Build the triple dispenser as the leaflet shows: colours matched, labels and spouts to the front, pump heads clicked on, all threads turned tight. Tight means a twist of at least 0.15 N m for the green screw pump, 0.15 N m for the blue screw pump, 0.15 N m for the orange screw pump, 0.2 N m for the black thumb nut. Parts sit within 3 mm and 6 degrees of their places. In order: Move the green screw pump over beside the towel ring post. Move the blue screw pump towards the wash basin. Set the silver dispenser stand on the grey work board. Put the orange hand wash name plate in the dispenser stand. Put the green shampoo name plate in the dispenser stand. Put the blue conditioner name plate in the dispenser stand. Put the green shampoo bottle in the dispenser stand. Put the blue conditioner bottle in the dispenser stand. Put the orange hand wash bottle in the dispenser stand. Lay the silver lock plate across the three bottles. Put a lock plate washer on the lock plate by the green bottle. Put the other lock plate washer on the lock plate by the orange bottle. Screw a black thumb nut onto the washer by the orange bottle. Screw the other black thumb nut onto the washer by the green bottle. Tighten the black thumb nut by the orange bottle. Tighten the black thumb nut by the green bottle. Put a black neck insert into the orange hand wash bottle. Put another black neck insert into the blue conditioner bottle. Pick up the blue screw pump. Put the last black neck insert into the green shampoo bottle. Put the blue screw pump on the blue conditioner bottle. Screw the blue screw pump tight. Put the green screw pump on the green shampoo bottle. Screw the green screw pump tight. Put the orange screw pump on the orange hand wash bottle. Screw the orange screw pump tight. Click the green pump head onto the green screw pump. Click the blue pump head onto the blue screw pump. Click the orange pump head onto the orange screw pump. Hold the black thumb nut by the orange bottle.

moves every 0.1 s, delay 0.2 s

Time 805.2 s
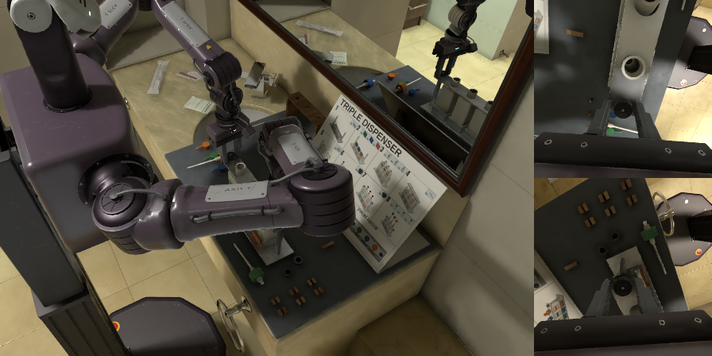C547 R514731424500600500404500472034e524630359 L481732483500600500426500433035e429625523

R499499499500444500500 L500499500500444500500e500508502
R499499499500444499500 L499500500500444500500
R500499500501444500500e496488507 L499500499500443500500
R499500499500444500500 L499500499500443500500
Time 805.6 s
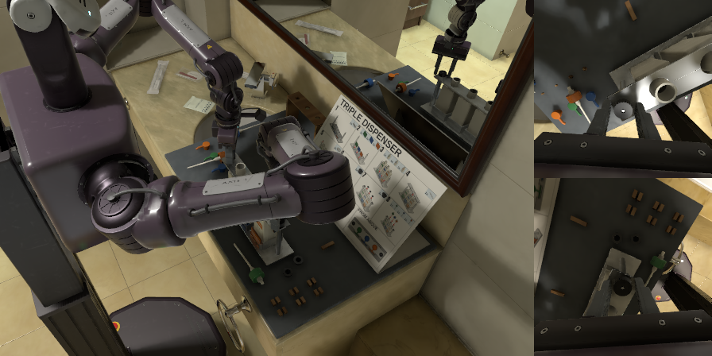C547 R514731424500600500459499409034e523626360 L481732483500600500504500400035e428630524

R499499499500444500500e498495505 L499499500500443500500e500508502
R499499500500444500500 L499499500500443500500
R500500499500444500500e500499502 L499499499500443500500e502500499
R499500499501444500500e501504499 L499500499500443500500e503498498
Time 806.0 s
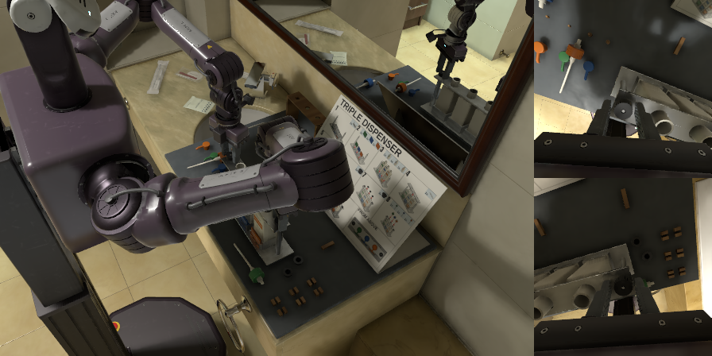C547 R514731424500600500542500409034e522621362 L481732483500600500579500439035e427634526

R499499499501444500500 L499499499500443500500
R499499499500444500500e501502501 L499499499500443500500e502501499
R499499500500444500500 L499499500500443500500e503497498
R499500500500444500500e501502501 L499499499500443500500
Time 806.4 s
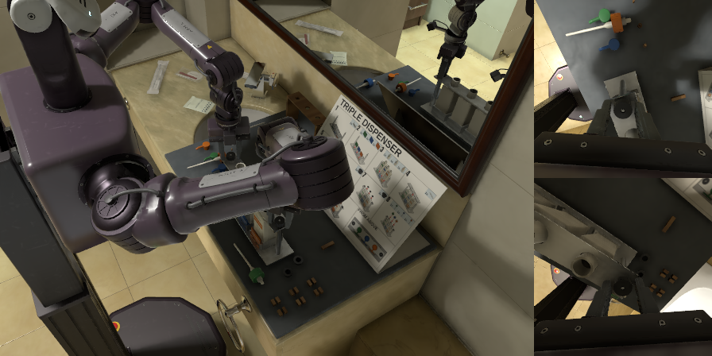C547 R514731424500600500599500484034e522621362 L481732483500600500594500533035e427635526

R499499500500444500500 L498500499500443500500e502500499
R499499499500444500500e500501501 L499500500500443500500e502498499
R499499499500444500500e501504500 L500499500500443500500
R499500499500444500500 L499500499499443500500
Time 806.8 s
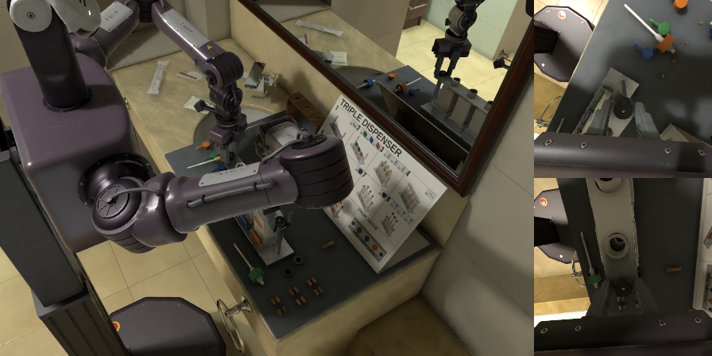C547 R514731425500600500583500556034e522620363 L481732483500600500546500589035e427635526

R500500499500446500500 L499499499499445500500
R499499500500456500500 L498499500500455500500e502505499
R499499500500468500483 L499500500500468500482
R499499499500483500500 L500500499500483500500
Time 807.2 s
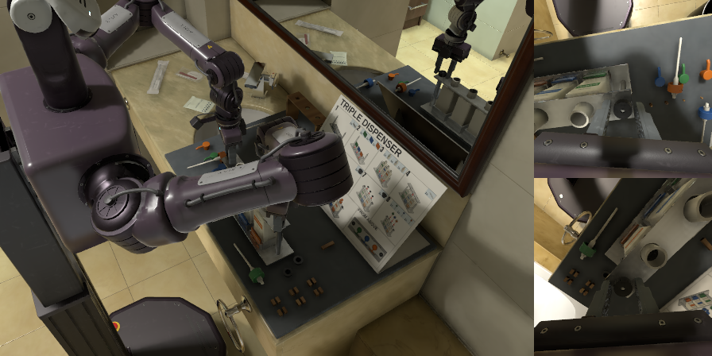C547 R514732424500600500516500599034e521619364 L481732483500600500464500593035e426638527

R499500498500495500500
hold
hold
hold
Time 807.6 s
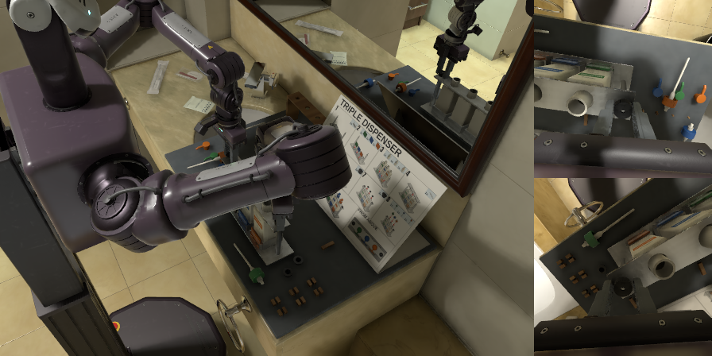C547 R514731424500600500493500600025e521617365 L481732483500600500444500583025e427639527

R499499500500503500500 L499499500500502500500
R499499500500515500500 L499499500500515500500
R499499500500529500490 L499499500500529500500
R499499499500542500500 L499499499500543500500e503493498
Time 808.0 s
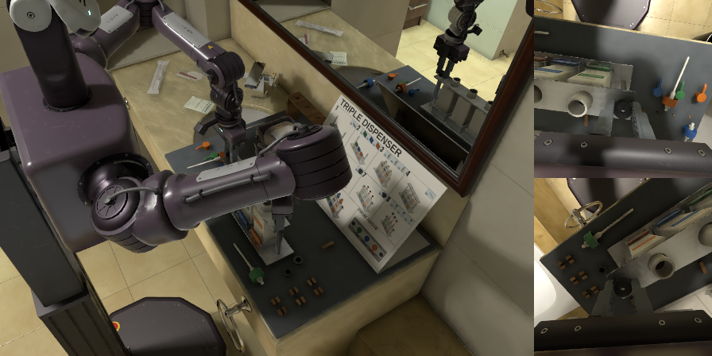C547 R514731424500600500498500600025e521617365 L481732483500600500448500586025e427639527

R499499499500551500500 L499499499500553500500
R499499499500555500500e503511497 L499499500500556500500
R499499499500556500500 L499499500500556500500e503489497
R499499499500556500500 L499499500500557499500
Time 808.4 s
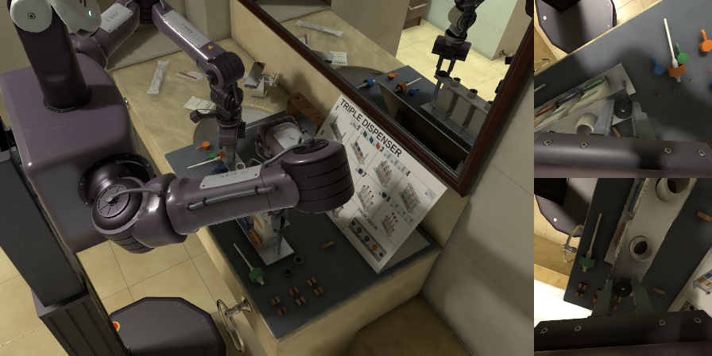C547 R514732424500600500561500579024e522622362 L481732483500600500515500599025e427636526

R499499499500556500500 L499499500500557499500
R499499499500556500500 L499499500500557500500e505491496
R499499499500557500500 L499499500501557500500
R499499499500556500500 L499499500501557499500e504487495
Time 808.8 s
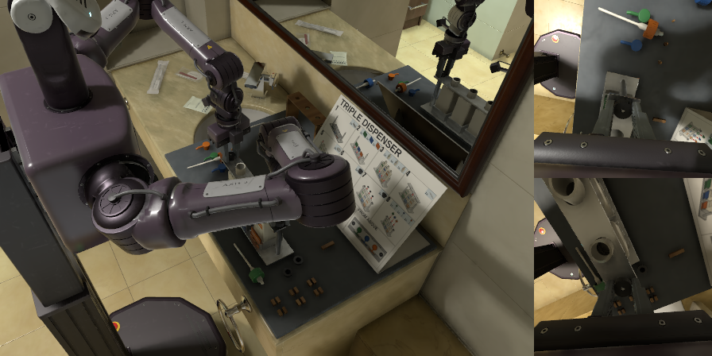C547 R514732425500600500600500505024e524627360 L481732483500600499585500552025e428632525

R499499499500556500500e501509499 L499499500500557499500
R499499499500556500500 L499499500500557500500
R499499499500556500500 L499499500500557499500
R499499500500556500500 L499499500500557499500e504488494
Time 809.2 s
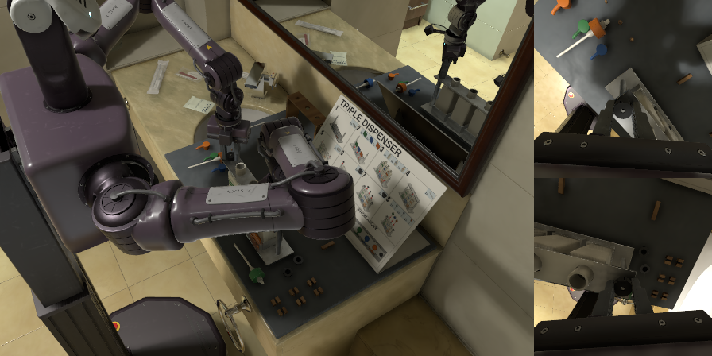C547 R514732424500600500568500427024e525631358 L481732483500600500595500468025e429627523

R499499500500557500500e501504501 L499499500500557499500
R499499500500556500500e500497504 L499499499500557499500e503498497
R499499499500556500500 L499499499500557499500
R499499499500556500500e500501501 L499499499500557500500e501503500
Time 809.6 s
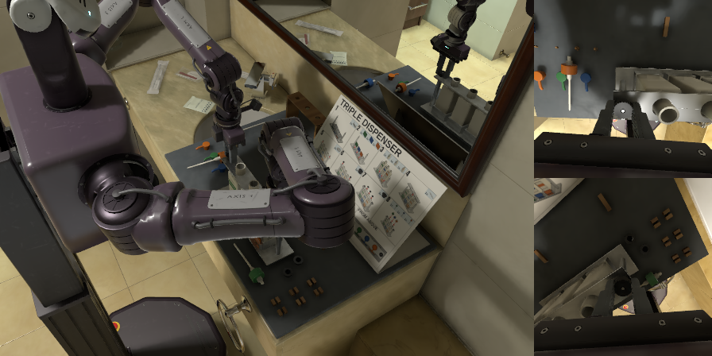C547 R514732424500600500489500401023e525635357 L481732483500600500536500407025e431622521

R499499499500556500500e499496505 L499499499500557500500
R499499499500556500500 L499499499500557499500e501501500
R499499499500556500500e501504501 L499499499500557499500e500502501
R499499499500556500500e500499502 L499499499500557500500
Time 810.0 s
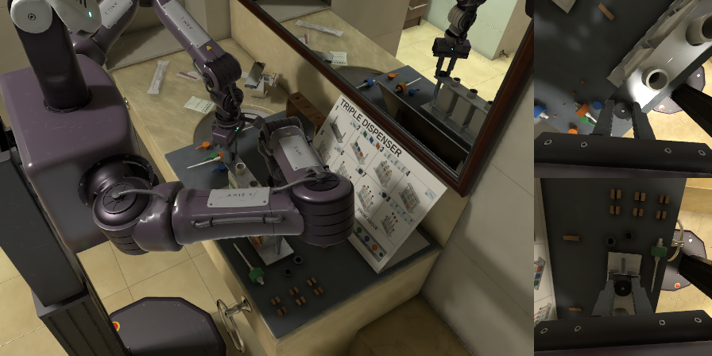C547 R514732424500600500417500444023e525634357 L481732483500600500451500413025e431622521

R499499499500556500500 L499499499500557500500e501502500
R499499499500556500500e500501503 L499499499500557500500
R499499499500554500500e500497502 L499499499500555500500
R499499499500544500500 L499499499500545499500
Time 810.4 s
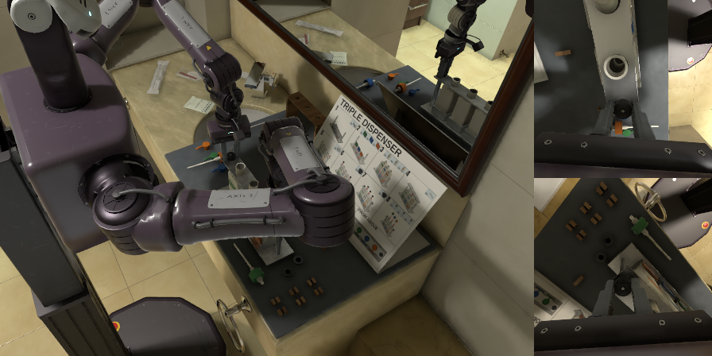C547 R514732424500600500403500526023e525635357 L481732483500600500402500482025e431622521

R499499499500532500500 L499499499500532499500
R499499499500517500500 L499499499500517500500
L499499499500506500500
R499499499500501500500
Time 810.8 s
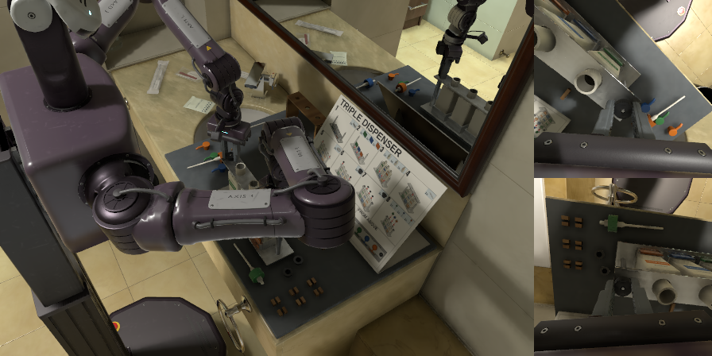C547 R514732424500600500435500576023e525635357 L481732483500600500409500541025e432618519

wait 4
L499498498
hold
hold
R498499499500500500511 L499498498500500500510
L499498498500500500509
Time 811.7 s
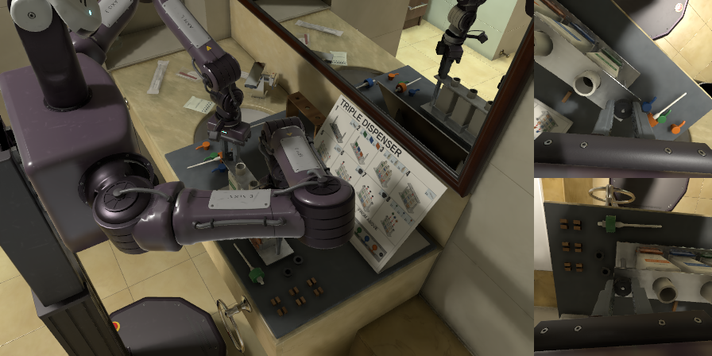C547 R514732424500600500436500577023e525636357 L481732483500600500410500543025e432618519

hold
hold
hold
R500500500
R500500500500492500500 L499500500500492500500
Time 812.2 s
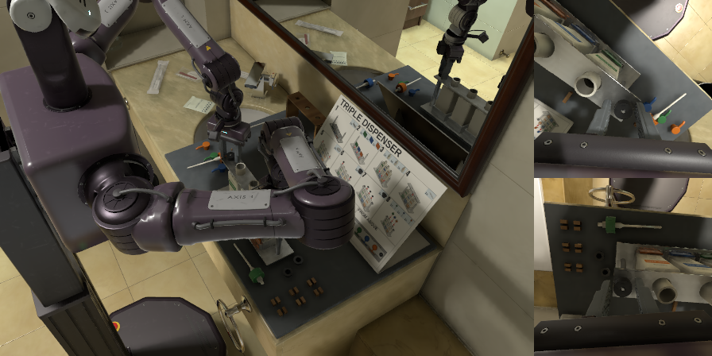C547 R514732424500600500436500577034e525636357 L481732482500600500410500543034e432618519

R499500500500478500500e499493504 L499500500500478500500
R499499500500464500500 L499500499500463500500
R499498500500453500500 L499499500500451500500
R499499500500446500500e499491505 L499499500500446500500
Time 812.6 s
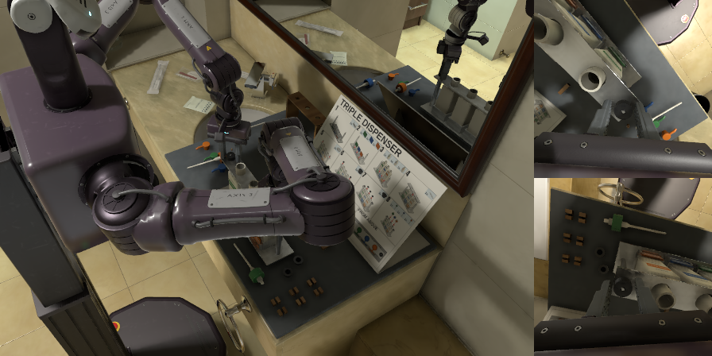C547 R514732424500600500420500560034e525634357 L481732482500600500402500521034e431619519

R499500499500444500500 L499500499500444500500
R499499499500444500500 L499500500500443500500
R499499499500444500500e498489505 L499499500500443500500
R499499500500444500500 L499499499500443500500
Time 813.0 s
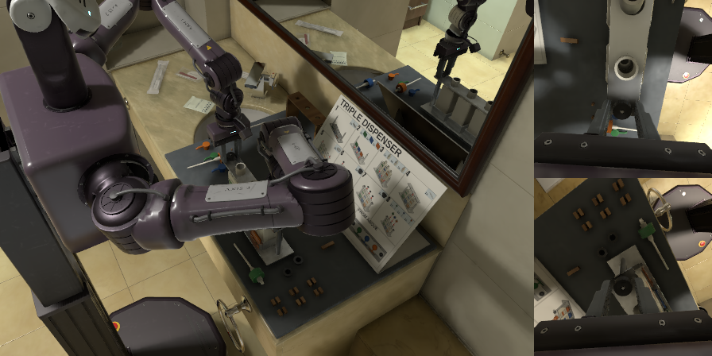C547 R514732424500600500402500483034e524630359 L481732482500600500419500442034e430625522

R499499499500444500500 L499500499500443500500e500509502
R499499499500444500500e497489506 L499500500500443500500
R499499499500444500500 L500499500500443500500
R499499500500444500500e497488506 L499499499500443500500
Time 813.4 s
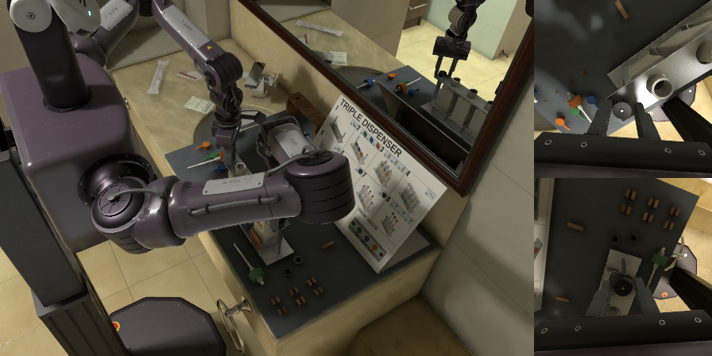C547 R514732424500600500449500414034e523626361 L481732482500600500493500400034e429630524

R499500500501444500500e498495504 L499499499501443500500
R499500499500444500500 L498499499500443500500
R500499498500445500500e500500502 L499499499500444500500e501502500
R499499500500444500500e501504499 L499500500500443501500e504497499
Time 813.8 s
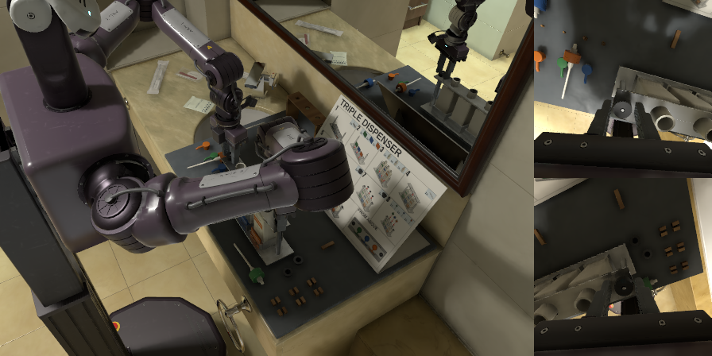C547 R514732424500600500532500405034e522621363 L481732482500600500572500431034e428634525

R499500500500444500500 L500499499500443500500
R500499499500444500500e500502501 L499500499500443500500e501502501
R499498500500444500500 L499500500500443500500e502497499
R499500499500444500500e501502500 L499499500500443500500
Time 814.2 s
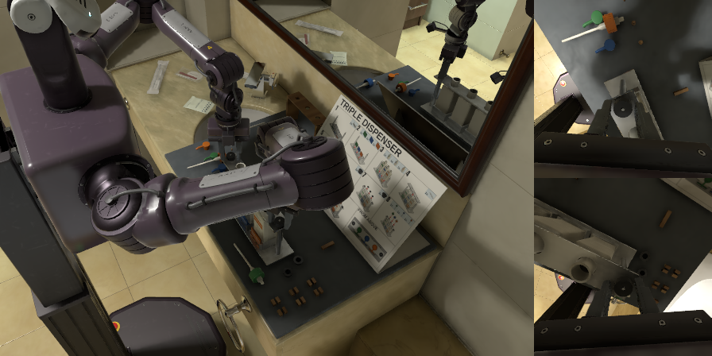C547 R514732424500600500593500463034e522621363 L481732482500600500599500511034e427635526

R499500499500444500500 L499499499500443500500e502500499
R499500499500444500500e500501500 L499499499500443500500e503498499
R499499500500444500500e501503500 L499499499500443500500
R499499499500444501500 L499500499500443500500e500502501
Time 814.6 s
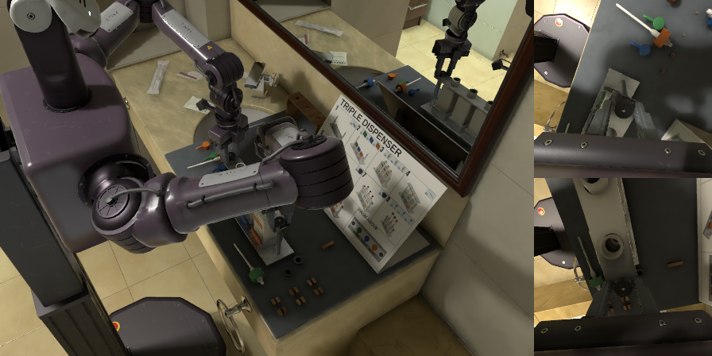C547 R514732424500600500589500546034e522621363 L481732482500600500555500584034e428635526

R499499499500444500500 L499499500500443500500e502497499
R499499500500450500500 L499499500500450500500
R499499500500461500500 L499500499500461500500
R499500499500476500483 L499500499499475500483
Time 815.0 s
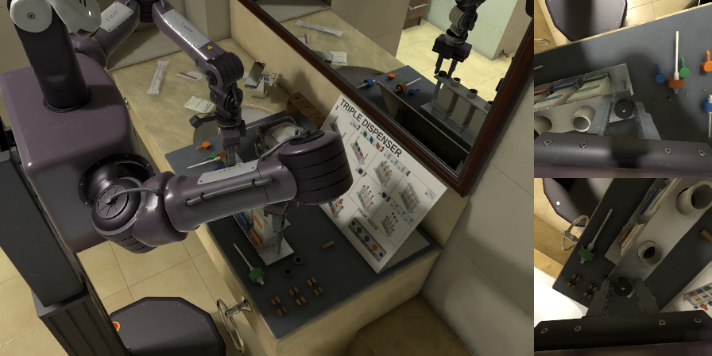C547 R514732424500600500524500597034e521619364 L481732482500600500472500596034e428635526

R499499499500490500500
L499499500500498500500
hold
L500499499
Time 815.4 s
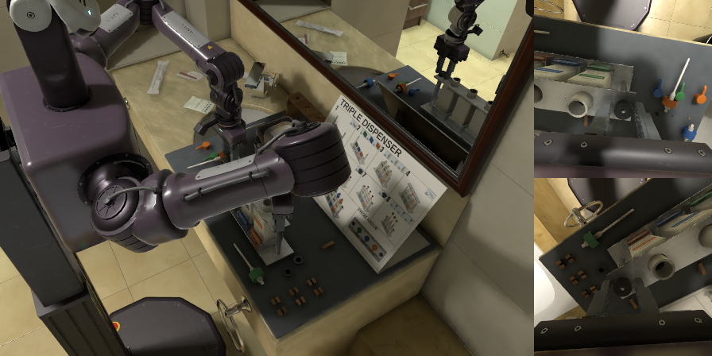C547 R514732424500600500493500600034e520616365 L480732482500600499445500583027e427637526

hold
L500499499500500500492
hold
R499500500500508500490 L500499499500508500500e503495498
R499500500500522500500 L500499499500522499500
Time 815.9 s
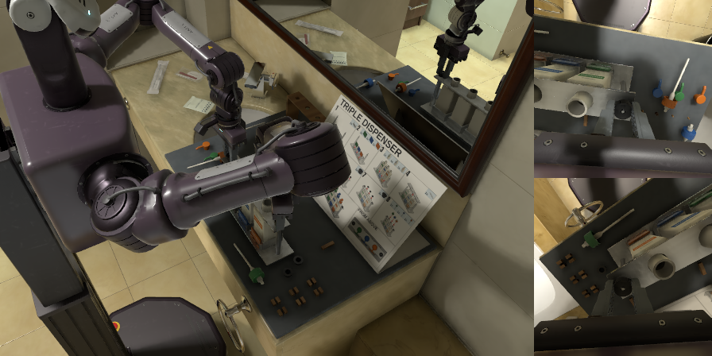C547 R514731424500600500494500600024e520616365 L480732482500600500444500583023e427637526

R499500500500536500500 L500499499500537499500
R499500500500547500500 L500499499500549499500
R499500499500554500500 L500499498500555499500e504489496
R499500499501556500500 L500499498500557499500
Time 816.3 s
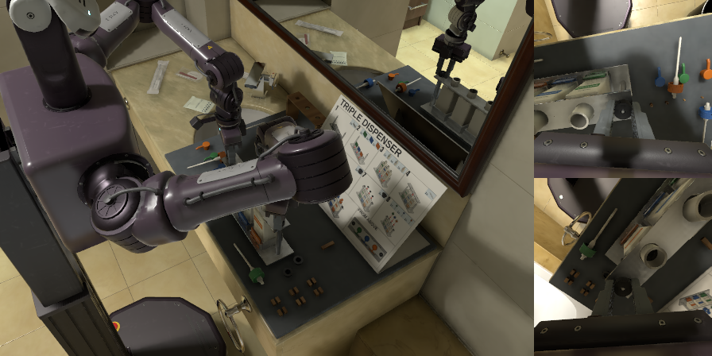C547 R514732424500600500534500594024e521619364 L480732483500600500483500599023e427635526

R499500499501557500500e503511496 L500499498500557499500
R499500499500557500500 L500499498500557499500
R499500499500556500500 L500499498500557499500e505488494
R499500499500556500500 L500499497500558499500
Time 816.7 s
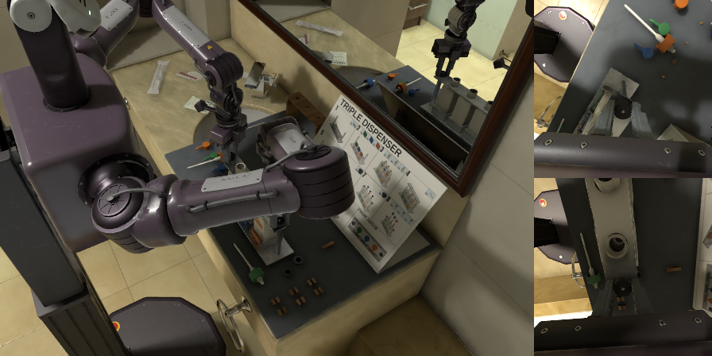C547 R514732425500600500593500536024e523624361 L480732483500600500564500577023e428631524

R499500499500556500500 L500499497500558499500
R499500499500556500500 L499499497500557499500
R498500499500556500500e502509498 L499499497500557499500e504488494
R498500499500556500500 L499499497500558500500
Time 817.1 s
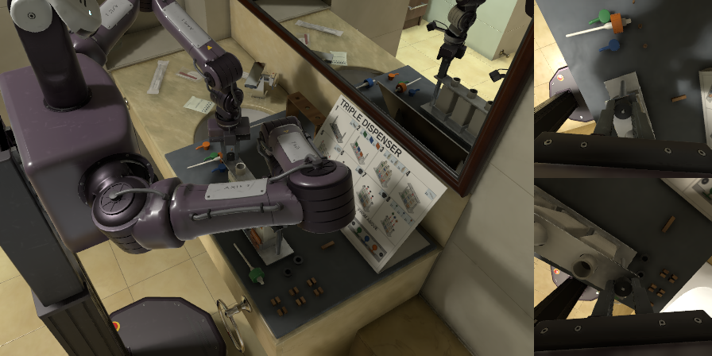C547 R514732425500600500588500452024e524629359 L481732483500600500600500500023e430626523

R498500499500556500500 L499499497500558500500e503499498
R498500499500556500500 L499499497500557500500
R499500500500556500500e501506500 L499499497500557500500e501501500
R499500500500556500500e500497504 L498499497500557500500
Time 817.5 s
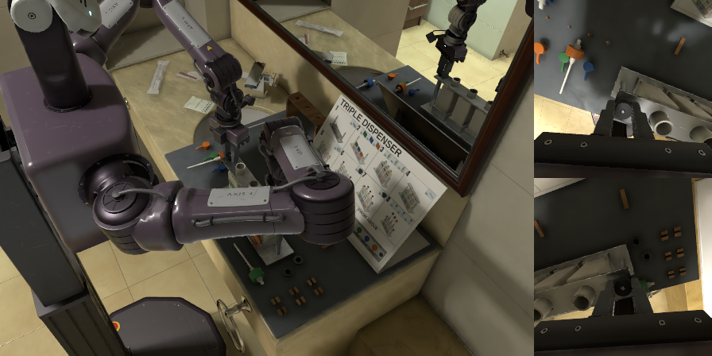C547 R514732424500600500521500402024e525634357 L481732483500600500564500423023e431622521

R499500500500556500500 L498499497500558500500e502500499
R499500499500556500500e500502502 L498499498500558500500e500503501
R499500499500556500500e500499502 L498499498500557500500
R499500499500556500500 L498499498500557500500e501501500
